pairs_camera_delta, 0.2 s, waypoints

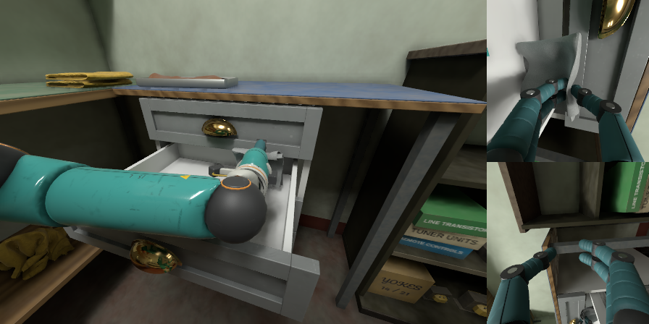R 432 33 211, 25 -40 88, -2 91 42, 34, tips 0 -26 145, 12 25 146, -12 25 146. L 44 -10 418, 23 -27 93, 6 -95 -30, 1, tips 0 12 147, 12 -6 148, -12 -7 147. Base. Head 17 29. Camera 874, 0 -88 -48

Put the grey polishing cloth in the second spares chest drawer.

R: position x=+0 y=+0 z=+0 grip=+1 thumb thumb_x=+0 thumb_y=+0 thumb_z=+0 index index_x=+0 index_y=+0 index_z=+0 middle middle_x=+0 middle_y=+0 middle_z=+0 | L: position x=-3 y=+14 z=-6 rotation rx=-3.2 ry=-0.5 rz=+0.9 grip=-1 thumb thumb_x=+0 thumb_y=-10 thumb_z=-4 index index_x=+0 index_y=+8 index_z=-3 middle middle_x=+0 middle_y=+8 middle_z=-3 | base forward=+0 left=+0 turn_left=+0.0
